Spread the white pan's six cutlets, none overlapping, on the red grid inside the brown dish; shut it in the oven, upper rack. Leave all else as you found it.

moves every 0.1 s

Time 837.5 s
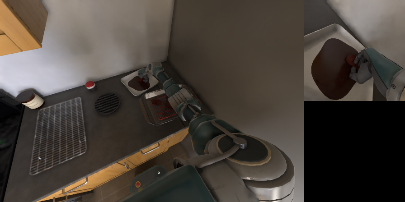C555 R480660411495600505431493572003t518534607i518560606m506544574r490540566l479539560e532604318 E475555

Ri500502501
Rt500503500
hold
Rt500503500
Ri499502502
Rt500502500
Rt500502500
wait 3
Rt500497499
Rt500500499i500499501m500500499r500500499l500500499
Rt500503498i500497500m500500497r500500497l501500497
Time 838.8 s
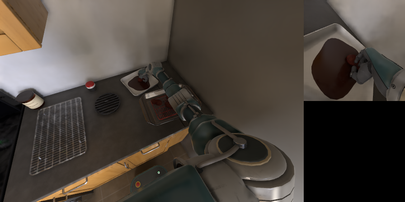C555 R480660411495600505431493572002t517536606i518562606m506544574r490540566l478539560e532604318 E475555

Rt501505497i501496499
Rt501504498m500500497r500500497l501501497
R501504496m500500497r500500497l501500497
R501500496m500500497r500500497l500500498
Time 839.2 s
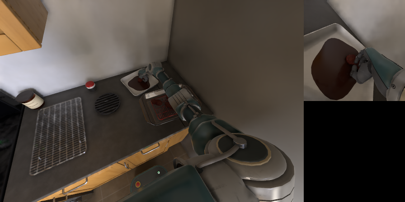C555 R480660411495600505431493572000t518539604i519560605m507544570r490540562l479540556e532604317 E475555

R501495496i500498501m500500497r500500497l500500498
R501489497t500502499m500500497r500500497l500500498
R501483497t500503499i500497500m500500497l500501498
R501474495i500497499m500500497r500501498l500501498
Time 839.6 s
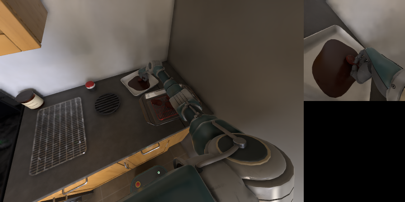C555 R481657410496600504431494572000t518540604i519559606m507544566r490540559l479540553e534604317 E475555

R503468491500501500500t500503499i500497499m500500497r500501498
R504467486499506499500i500497499m500501498l500501499
R505472483499510499500t500503499r500501499l500501499
R503479484499510499500i500497499
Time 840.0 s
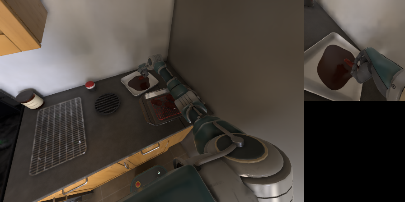C555 R482645406497600504436495577000t518542604i519557606m507545563r490541557l478541551e541607315 E475555

R503486488499507500500t500503500r499501499
R501493493500504500500r499501499
Ri500496499r500502499
Ri501496499
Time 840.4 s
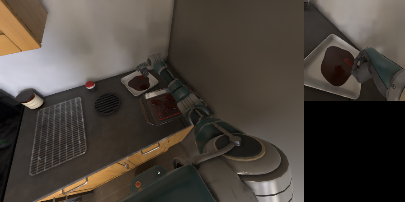C555 R483641403497600504442496581000t518543604i519557607m507545563r490542556l478541551e543608313 E475555

Rt501503499r500501500
Rt500504498i501496498
hold
Ri500495498
R502498495499502500500
R505496488499506500500
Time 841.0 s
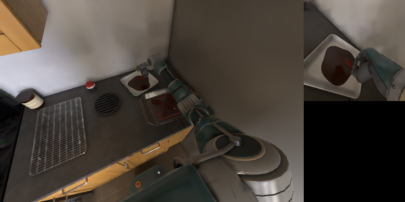C555 R484641402497600503443496582000t518543605i519556607m507545563r490543556l478541551e543608313 E475555

R512492477500512500500
R519488464500519499500t501504498
R524484455499524499500e527517477
R526483451499527500500
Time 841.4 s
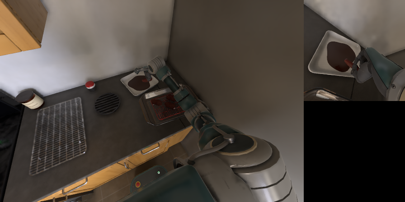C555 R492636388499600503468497595000t518543605i519556607m507545563r490543556l478541551e552615306 E475555

R527486450499528500500
R527491450499529500500
R527496449498529499500
R528499448498529499500
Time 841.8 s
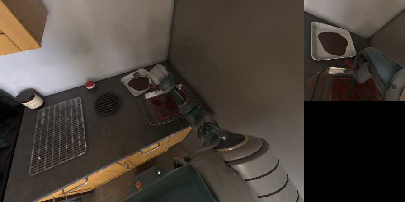C555 R503633368499600502507498600000t519543605i519556607m507545563r490543556l478541551e558621295 E475555

R528503448498527499500
R527508449499523499500
R526514451499518499500
R525520452499512500500e523508459
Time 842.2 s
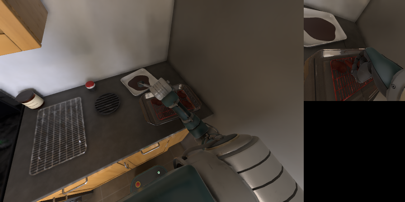C555 R514637348500600501537499593000t519543605i519556607m507545563r490543556l478541551e563628281 E475555

R519525459499507500500i501495497
R508529470499503499500
R497529477499501499500
R491524478
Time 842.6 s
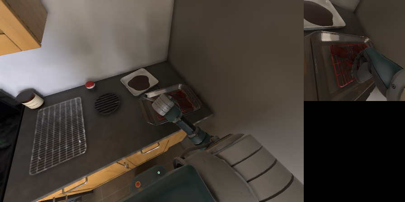C555 R517648337500600500541500591000t519543605i519556607m507545563r490543556l478541551e569630267 E475555

R490518478t500503499i501497498
R492513482t499496500i500501499m500499505r500500503l500499501
R495509489t499489501i499507500m500500506r500496506l501498505
R497504494t499487503i499508501m500498508r500497508l501498508
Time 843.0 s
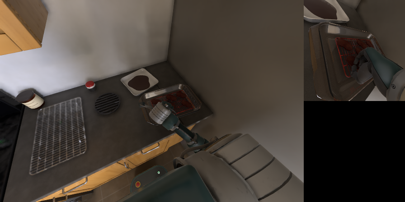C555 R514653331500600500540500591001t518536605i518560607m507544568r490541560l479540554e569631261 E475555

Rt500489503i499507501m500500506
R499500497t500495500m500500505r500500504
Ri500501500
Rl500500501
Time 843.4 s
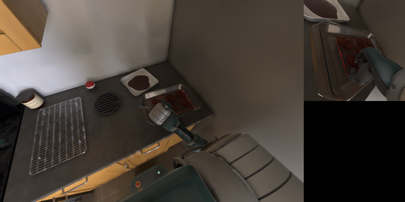C555 R514654330500600500541500591010t518529606i518565608m507544574r490540566l479539560e569631260 E475555

R499499499
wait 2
R500492499
R501483501
R503474510e499497518
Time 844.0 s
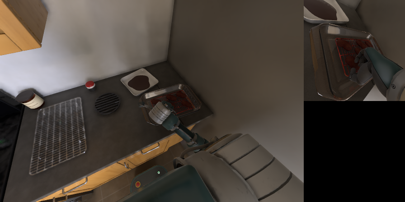C555 R514651330500600500541500591010t518529606i518565608m507544574r490540566l479539560e568631262 E475555

R505471519501499500500e500494525
R507473524503491500500
R508478524505482500500
R508483521508475500500
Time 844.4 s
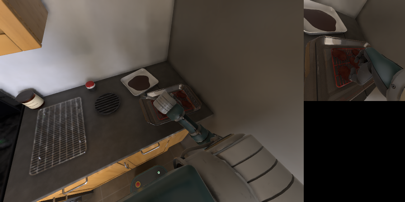C555 R517640339500600504529496596010t518529606i518565608m507544574r490540566l479539560e573627270 E475555

R507485519509472500500
R506486518510470500500
R506487518510469500500
R505488517509470500500
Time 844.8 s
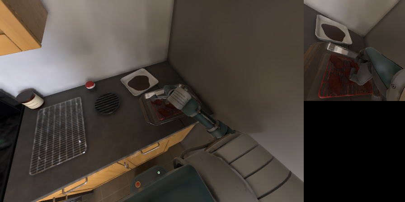C555 R519635347497599514494485599010t518529606i518565608m507544574r490540566l479539560e589616269 E475555

R505489515508473501500
R504491511507479501500
R502494507505486501500
hold
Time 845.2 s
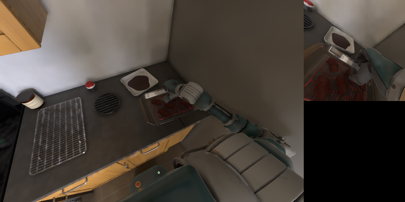C555 R521631354490597523462475589010t518529606i518565608m507544574r490540566l479539560e600604270 E475555

hold
R500500499
hold
hold
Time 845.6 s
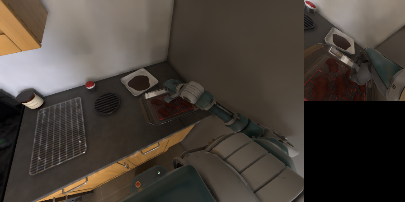C555 R522631354489597523459474588010t518529606i518565608m507544574r490540566l479539560e601603270 E475555

Rt500498504i499504506m499500504r500500501
Rt500487514i499516515m499505523r500499514l501499504
Rt501475518i501531516m498528544r498511539l501500525
Rt500466512i503534508m497551543r497545553l497523545
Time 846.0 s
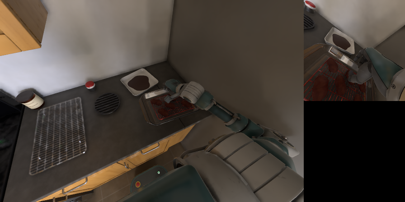C555 R522631354489597523459474588035t518516620i517583623m505549600r490539584l480537568e601603270 E475555

Rt498472503i504522501m496552525r496561539l492558539
Rt497484499m501531507r500549515l493559517
Rt498493498m501517500r501527500l497536498
Ri501501500r501512498l500514495
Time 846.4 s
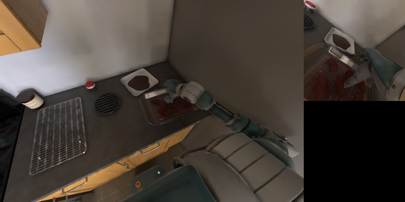C555 R522631354489597523459474588096t516488623i520605624m503601625r488601623l472596606e601603269 E475555

Rm501505500l500506497
Rl500505497 B498500500
Rl500504498 B493500500
R499499498l500501500 B484500500
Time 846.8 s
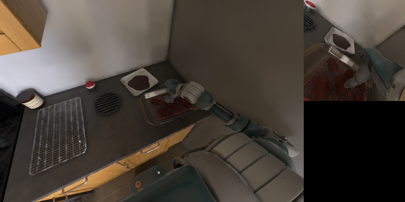C555 R522631354489597523459474588096t515488623i521605624m504606625r488607621l472604602e601603269 E475555

Rl499500500 B475500500
Rl499500500 B467501500
Rl500501499 B460501500
B453501500
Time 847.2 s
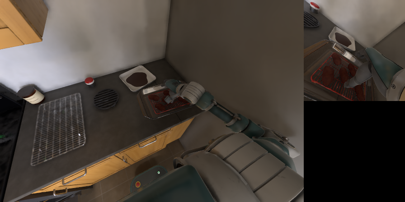C555 R522630354489597523459474588096t515488623i521605624m504606625r488607621l472602604e601603269 E475555

B447500500
B442500500
B439500500
B436500501
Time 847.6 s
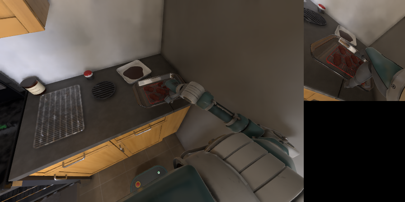C555 R522630354489597523459474588096t515488623i521605624m504606625r488607621l473601604e601603269 E475555

B434501501
B432501500
B433501500
B434500500
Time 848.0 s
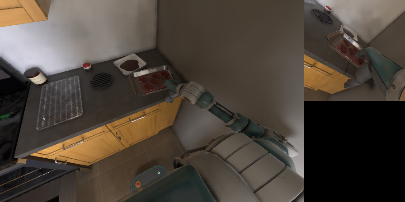C555 R522630354489597523459474588096t515488623i521605624m504606625r488607621l473601604e601603270 E475555

B437500500
B440500500
B445500500
B450500501
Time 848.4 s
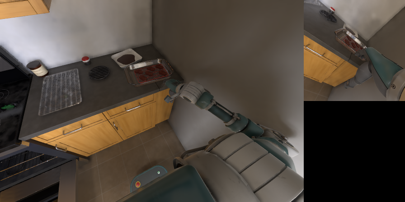C555 R521630354489597523459474588096t515488623i521605624m504606625r488607621l473601604e602603268 E475555

B456501500
B463501500
B471500500
B479500500
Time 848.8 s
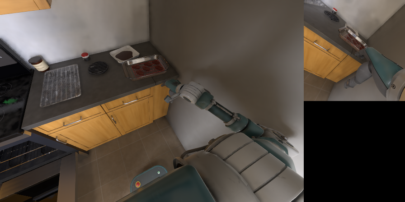C555 R521630355489596524459474588096t515488623i521605624m504606625r488607621l473601604e601603269 E475555

B488500500
hold
hold
hold
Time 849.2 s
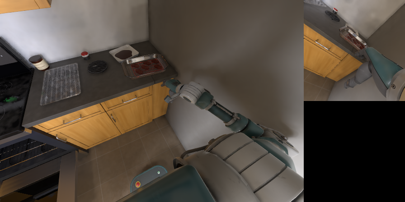C555 R521630355489597524459474588096t515488623i521605624m504606625r488607621l473601604e600603270 E475555

hold
hold
hold
hold
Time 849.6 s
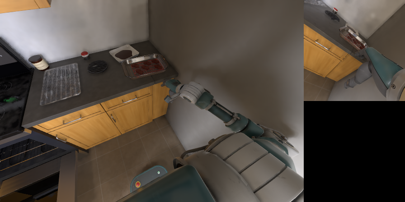C555 R521631354489597523459474588096t515488623i521605624m504606625r488607621l473602604e601603270 E475555

R496501506t500504502i500499501m500499500r500498500l499498501
R492503515500501500500t500512502i500493501m500493500r500493500l500495503
R485505529t500510502i500488501m500488500r500488500l500495503
R479508541500502500500i500494500m500489500r500495500l500497501
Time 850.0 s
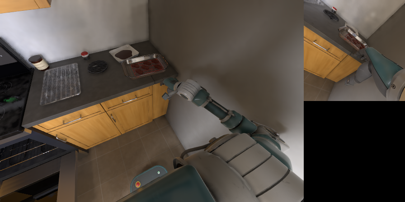C555 R520631359489597523460474588091t516495624i521600625m504602625r488602621l473597606e597605275 E475555

R474510551500503500500t499503500i500496500m500495500r500495500
R472511555501503500500i500499500m500501500
R472510556501503500500t500507501i500496501m499500500
R472510555t500499500i500499500m500499500
